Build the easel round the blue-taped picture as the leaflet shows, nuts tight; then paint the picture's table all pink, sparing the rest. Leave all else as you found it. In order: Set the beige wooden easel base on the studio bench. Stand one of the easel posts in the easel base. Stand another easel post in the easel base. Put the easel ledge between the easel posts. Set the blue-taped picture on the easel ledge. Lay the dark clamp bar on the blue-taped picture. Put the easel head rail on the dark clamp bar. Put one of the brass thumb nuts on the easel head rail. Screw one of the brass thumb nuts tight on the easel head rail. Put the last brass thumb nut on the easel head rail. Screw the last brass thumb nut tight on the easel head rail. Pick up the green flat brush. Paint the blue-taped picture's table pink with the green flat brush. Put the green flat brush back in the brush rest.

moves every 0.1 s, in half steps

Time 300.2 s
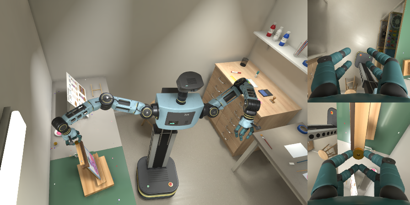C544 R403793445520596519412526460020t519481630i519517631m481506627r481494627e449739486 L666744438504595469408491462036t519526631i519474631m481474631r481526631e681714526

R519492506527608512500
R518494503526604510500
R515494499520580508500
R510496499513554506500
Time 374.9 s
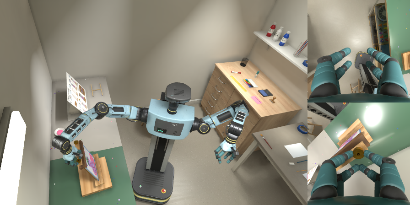C544 R413794410517598512469517407020t518481630i519518631m481507627r481495627e442744470 L631759405495595470401491489036t519526631i519474631m481474631r481526631e671729486

R509496514521584508500
R511494515526600510500
R513494515529608512500e510486492
R516494511529608512500e510486492
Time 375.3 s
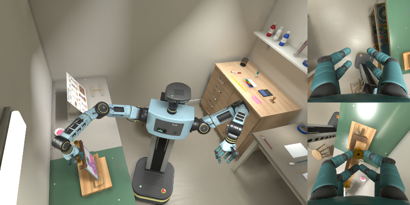C544 R414793412520597517420526445020t518481630i519518631m481507627r481495627e443743469 L631759405495595470401491489036t519526631i519474631m481474631r481526631e671729486

R518494509526608510500e509486495
R519494506526608510500
R518494505526604510500
R515496501521584508500
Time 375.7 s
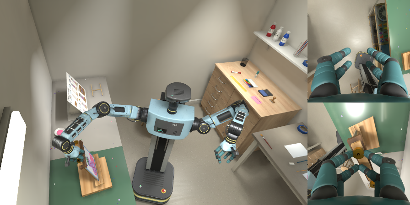C544 R417793413525595518403524509020t518481630i519518631m481507627r481495627e444741468 L631759405495595470401491489036t519526631i519474631m481474631r481526631e671729486

R513496500515560506500
R509498501510544505500
R508498499509536503500
R508498499509536503500
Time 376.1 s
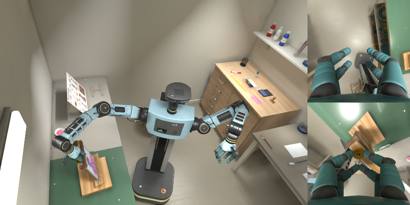C544 R419792413528595517410519538020t518481630i519518631m481507627r481495627e445740468 L631759405495595470401491489036t519526631i519474631m481474631r481526631e671729485

R508498499509540503500
R511496496515560506500
R513496494521584508500
R514496491526600510500e499504498
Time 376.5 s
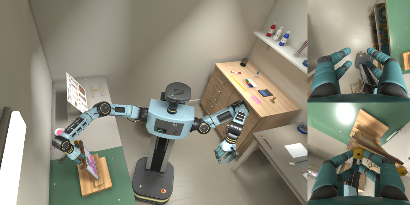C544 R420792412530594515432510573020t518481630i519518631m481507627r481495627e445739468 L631759405495595470401491489036t519526631i519474631m481474631r481526631e671729485

R503498501498496501500e499500498
R498500507
hold
R501498504497490499500
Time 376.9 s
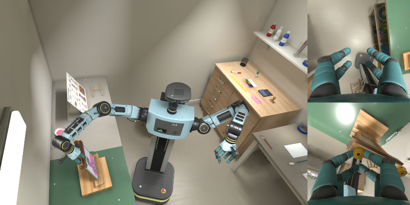C544 R420792412530594515425513565020t518482630i519518631m481507627r481495627e445739468 L631759405495595470401491489036t519526631i519474631m481474631r481526631e671729485

hold
Rt500509497i500483493m500494497
Rt500504499i500492497m500497499r500502499
Rt500499500i500501500m500501500r500499500
Rt500497500i500503500m500503500r500497500
Rt500496500i500504500m500505500r500496500
Rt500493500i500506500m500512502r500487502
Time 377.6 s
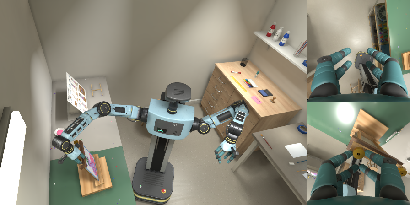C544 R420792412530594516425513565026t519479630i519521631m481509627r481492627e445739468 L631759405495595470401491489036t519526631i519474631m481474631r481526631e671729486

Rt500496501m500513503r500486503
Rm500512503r500487503
Rm500508502r500491502
R497500505492468496500
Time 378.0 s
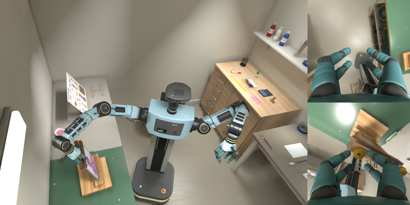C544 R420792412530594516425513565035t518475631i519525631m481522630r481478630e445739468 L631759405495595470401491489036t519526631i519474631m481474631r481526631e671729486

R492500507480424492500m500503501
R485502507473388488500r500498501
R483504506468372487500
R482504504467370488500
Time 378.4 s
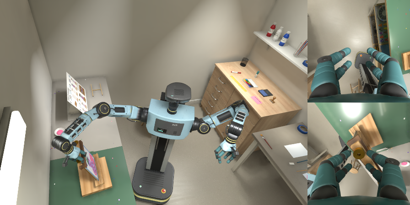C544 R418793413526595518404524512035t518475631i519526631m481525631r481475631e444741468 L631759405495595470401491489036t519526631i519474631m481474631r481526631e671729486

R483504499467370488500
R484504497467370488500
R485504492466368486500
R488504489466368486500
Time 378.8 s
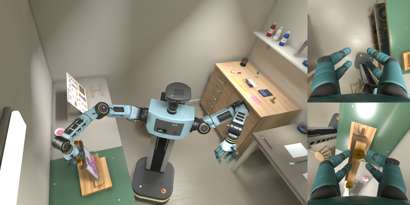C544 R414794412519597516429525434035t518475631i519526631m481525631r481475631e443743469 L631759405495595470401491489036t519526631i519474631m481474631r481526631e671729486

R491504486466370486500
R494502483467370488500
R498500482467370488500
R505500482464370486500
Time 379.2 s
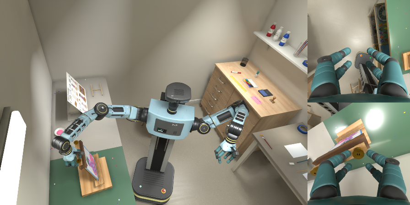C544 R413794408517598510502510401035t518475631i519526631m481525631r481475631e441746469 L631759405495595470401491489036t519526631i519474631m481474631r481526631e671729485

R508500485466370486500
R512498486467368488500
R515496487467368488500
R518496490466370486500
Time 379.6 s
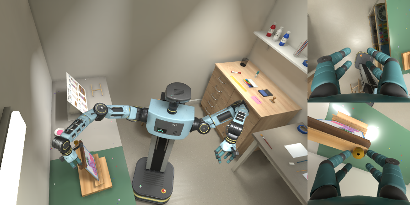C544 R414794405520598504574488434035t518475631i519526631m481525631r481475631e440748470 L631759405495595470401491489036t519526631i519474631m481474631r481526631e671729486

R519496494466372486500
R516494497474402490500
R511496501484444495500
R505498503
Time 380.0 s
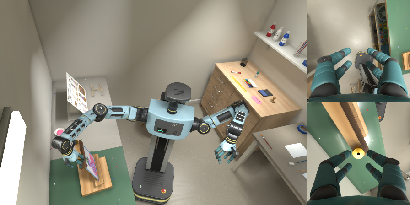C544 R417794404525597502597476492035t518475631i519526631m481525631r481475631e440749470 L631759405495595470401491489036t519526631i519474631m481474631r481526631e671729486

hold
hold
R501498504t500502500i500497500m500498500r500503500
Rt500506500i500494500m500495500r500506500
Rt500504499i500493498m500493498r500507498
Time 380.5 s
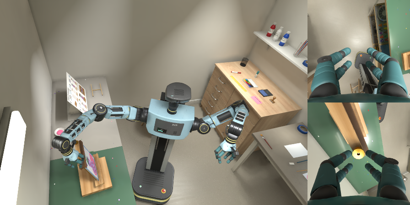C544 R417794404525597501597475494028t518478631i519522631m481522631r481478631e440749470 L631759405495595470401491489036t519526631i519474631m481474631r481526631e671729485

R501498504t500504500i500496500m500496500r500505500
Rt500505500i500495500m500496500r500505500
R501498504501504502500t500502501i500501501m500497501
R499498503505520503500t500499500m500496500r500504500
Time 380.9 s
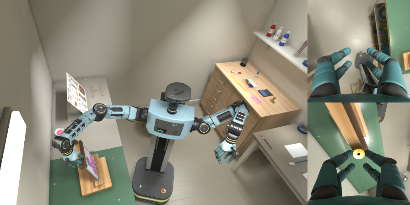C544 R417794404524597501597476492024t518480632i519521631m481518631r481483631e440749470 L631759405495595470401491489036t519526631i519474631m481474631r481526631e671729486

R497500503510540505500t500503499i500496499m500498500r500503499
R493500504517568507500t500508497i500488496m500492497r500509496
R490502508522588510500t500513496i500482494m500487495r500514494
R489500510526602510500t500513496i500481493m500485494r500515494
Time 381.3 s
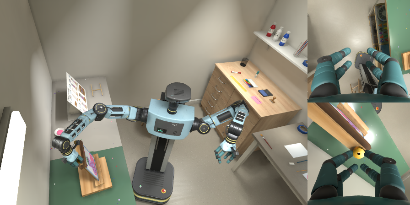C544 R415794405521598502585483450021t518482631i519519631m481509628r481493627e440748471 L631759405495595470401491489036t519526631i519474631m481474631r481526631e671729486

R490500514526608510500t500513495e507484496
R490498516526608510500i500482493
R493498517527608512500m500494497
R497498518529608512500
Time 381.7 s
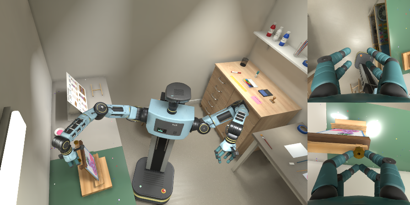C544 R413794407517598507536500407020t518482631i519518631m481507627r481495627e441746470 L631759405495595470401491489036t519526631i519474631m481474631r481526631e671729486

R500496519529610512500
R502496518526610510500
R504496518526608510500
R508494518526608510500
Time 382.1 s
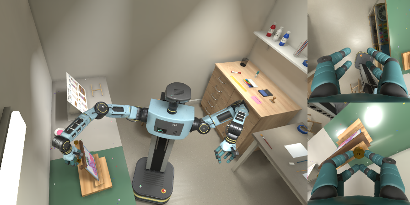C544 R413794410517598512469517406020t518482631i519518631m481507627r481495627e442744470 L631759405495595470401491489036t519526631i519474631m481474631r481526631e671729485

R509494516529608512500
R513494515529608512500
R514494512528608510500
R516494511526608510500
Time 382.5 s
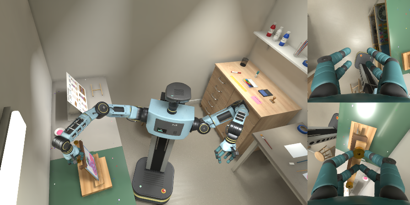C544 R415793413521596517418526450020t518482631i519518631m481507627r481495627e443743469 L631759405495595470401491489036t519526631i519474631m481474631r481526631e671729485

R517494507526608510500
R518494505527608512500
R520494502529610512500
R519494500528610510500e510486492
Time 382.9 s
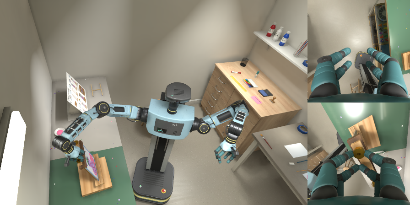C544 R418793413526595518404523517020t518482630i519518631m481507627r481495627e444742469 L631759405495595470401491489036t519526631i519474631m481474631r481526631e671729485

R516494497526606510500
R513496496524594509500
R511496496520578508500
R508498498513550506500
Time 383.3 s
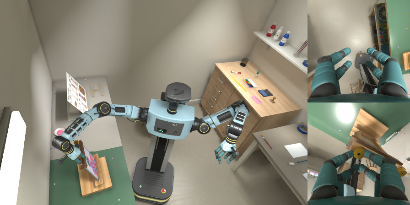C544 R420792412530594516428512568020t518482630i519518631m481507627r481495627e445740468 L632759405495595470401491489036t519526631i519474631m481474631r481526631e671729486

R504498501505524503500
hold
R501498502
hold
hold
